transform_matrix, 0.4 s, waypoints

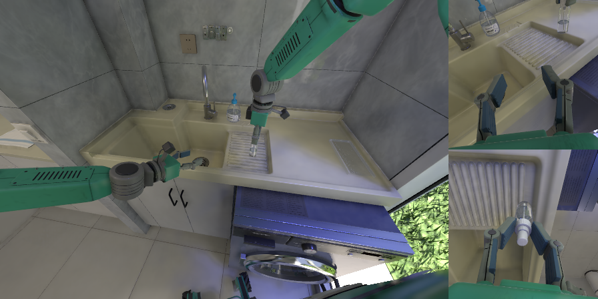R 542 -254 1051, 0 1 -100, -84 55 0, 23. L 523 -5 1030, 54 -77 -34, -81 -58 0, 54. Base. Camera 126 -20 1421, 71 -18 -68, -25 -97 0
right matrix: -0.548 -0.836 0.000 0.542 -0.836 0.548 0.008 -0.254 -0.007 0.004 -1.000 1.051; gripper: 0.023
left matrix: 0.203 -0.814 0.545 0.523 -0.276 -0.581 -0.765 -0.005 0.940 0.004 -0.343 1.030; gripper: 0.054
base: 0.000 0.000 0.000

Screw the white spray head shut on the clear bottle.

right matrix: -0.545 -0.839 0.002 0.517 -0.839 0.545 0.002 -0.351 -0.002 -0.001 -1.000 1.041; gripper: 0.000
left matrix: 0.202 -0.812 0.547 0.523 -0.279 -0.583 -0.763 -0.004 0.939 0.001 -0.345 1.030
